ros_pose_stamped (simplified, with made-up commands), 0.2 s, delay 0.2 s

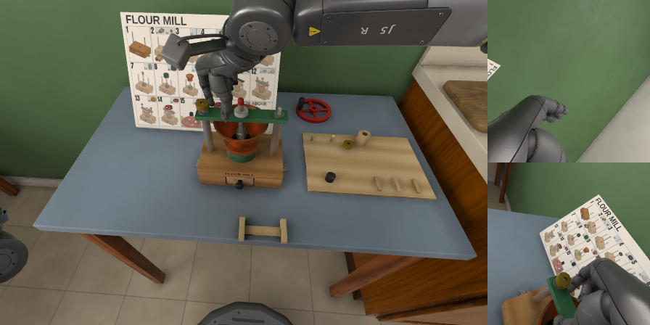R 489 81 1004, 0 1 -100, 78 63 1, 23, tips 15 22 125, 13 76 126, 7 44 74, -10 40 66, -21 39 59. L 310 441 1122, 0 0 100, -97 -26 0, 96, tips 15 11 123, 21 -104 125, 4 -105 125, -12 -105 122, -28 -103 103. Base. Head 4 45. Camera 134 6 1291, 61 4 -79, 6 -100 -1
right_pose: {position: {x: 0.4895, y: 0.0809, z: 1.0037}, orientation: {x: -0.431, y: -0.902, z: -0.004, w: 0.001}}
right_gripper: {position: 0.0231}
right_thumb: {thumb_x: 0.0151, thumb_y: 0.0215, thumb_z: 0.1247}
right_index: {index_x: 0.0135, index_y: 0.0757, index_z: 0.1260}
right_middle: {middle_x: 0.0066, middle_y: 0.0436, middle_z: 0.0739}
right_ring: {ring_x: -0.0102, ring_y: 0.0401, ring_z: 0.0662}
right_little: {little_x: -0.0213, little_y: 0.0394, little_z: 0.0594}
left_pose: {position: {x: 0.3099, y: 0.4407, z: 1.1219}, orientation: {x: 0.000, y: 0.001, z: 0.794, w: 0.608}}
left_gripper: {position: 0.0960}
left_thumb: {thumb_x: 0.0150, thumb_y: 0.0108, thumb_z: 0.1235}
left_index: {index_x: 0.0206, index_y: -0.1038, index_z: 0.1246}
left_middle: {middle_x: 0.0036, middle_y: -0.1046, middle_z: 0.1248}
left_ring: {ring_x: -0.0121, ring_y: -0.1050, ring_z: 0.1217}
left_little: {little_x: -0.0281, little_y: -0.1031, little_z: 0.1030}
base: {forward: 0.0000, left: 0.0000, turn_left: 0.000}
head: {pan: 0.062, tilt: 0.785}

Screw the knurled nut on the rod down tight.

right_pose: {position: {x: 0.4723, y: 0.0998, z: 1.0038}, orientation: {x: -0.428, y: -0.904, z: -0.003, w: 0.002}}
right_gripper: {position: 0.0185}
right_thumb: {thumb_x: 0.0153, thumb_y: 0.0217, thumb_z: 0.1242}
right_index: {index_x: 0.0157, index_y: 0.0666, index_z: 0.1248}
right_middle: {middle_x: 0.0066, middle_y: 0.0436, middle_z: 0.0740}
right_ring: {ring_x: -0.0103, ring_y: 0.0403, ring_z: 0.0655}
right_little: {little_x: -0.0209, little_y: 0.0394, little_z: 0.0594}
left_pose: {position: {x: 0.3079, y: 0.4416, z: 1.1221}, orientation: {x: -0.001, y: 0.001, z: 0.794, w: 0.608}}
left_thumb: {thumb_x: 0.0153, thumb_y: 0.0106, thumb_z: 0.1235}
left_index: {index_x: 0.0209, index_y: -0.1042, index_z: 0.1243}
left_middle: {middle_x: 0.0036, middle_y: -0.1052, middle_z: 0.1250}
left_little: {little_x: -0.0280, little_y: -0.1029, little_z: 0.1037}
base: {forward: -0.0002, left: -0.0001, turn_left: 0.001}
